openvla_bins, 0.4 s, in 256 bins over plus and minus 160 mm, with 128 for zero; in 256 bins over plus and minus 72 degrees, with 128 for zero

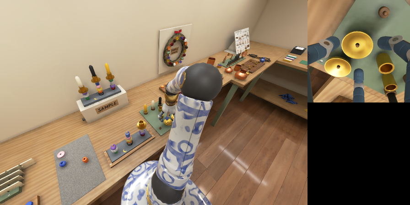R 95 109 790, 0 72 70, -71 -49 51, 64, tips 0 -40 147, 34 20 146, -35 20 146. Base. Camera 681, 0 -72 -69

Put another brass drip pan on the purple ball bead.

128 141 140 128 128 128 114 128 128 128 128 128 128 128 128 128 128 128 128
